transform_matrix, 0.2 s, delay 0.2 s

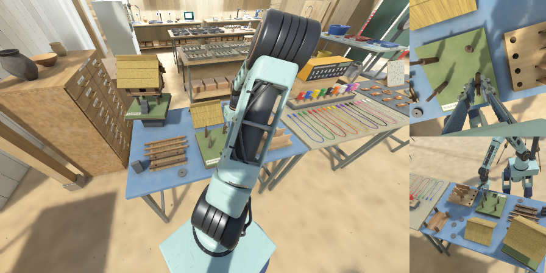R 324 -381 86, 0 0 -100, -39 -92 0, 16. Base. Head -39 47. Camera -18 85 652, 53 -43 -73, -63 -78 0
matrix: 0.921 -0.390 0.001 0.324 -0.390 -0.921 -0.004 -0.381 0.003 0.003 -1.000 0.086; gripper: 0.016
base: 0.000 0.000 0.000
head: -0.676 0.816

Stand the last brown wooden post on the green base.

matrix: 0.921 -0.390 0.008 0.323 -0.390 -0.921 -0.009 -0.381 0.011 0.005 -1.000 0.080; gripper: 0.000
